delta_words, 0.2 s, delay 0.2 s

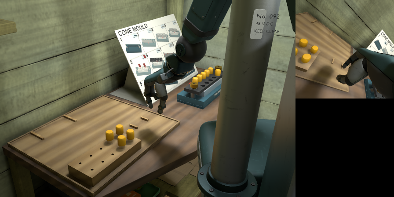R 26 413 785, 1 100 0, -63 0 78, 15, tips 15 26 124, 15 68 125, 6 44 74. Base. Camera 515, 0 44 90, 100 -1 0

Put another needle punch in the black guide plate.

R left 68 down 7 near 84 ccw 14 close 1t500501500i500500500m500500500 B500500500
